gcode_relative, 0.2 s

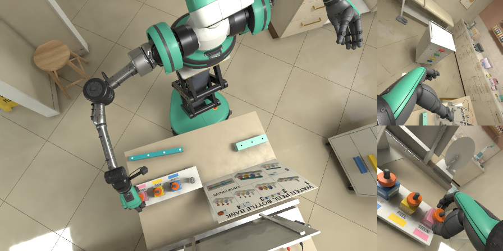R 499 -578 125, -1 0 -100, 99 -10 -1, 44, tips 15 18 124, 24 77 125, 6 78 125, -9 40 62, -21 39 56. L 384 315 545, 86 -39 -34, -22 -87 44, 96, tips 15 12 123, 21 -106 124, 4 -106 125, -13 -107 122, -28 -104 102. Base. Camera 543 -349 1110, -24 12 -96, 45 89 0

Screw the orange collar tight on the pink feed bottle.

T1 G91 G1 X0.7 Y-0.9 Z0.5 A-0.2 B-0.1 C17.1 S45.7
T1 M100 (ring) -1.0 -0.1 1.5
T1 M100 (little) -0.1 0.0 1.0
